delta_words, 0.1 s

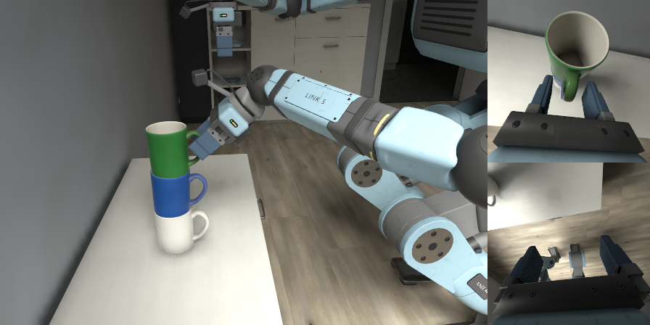R -54 131 1029, 0 100 0, -7 0 100, 94. L -91 268 682, -76 64 -6, -7 0 100, 50. Camera 508, -1 41 91, 100 2 0

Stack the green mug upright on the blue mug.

L right 7 up 1 away 1
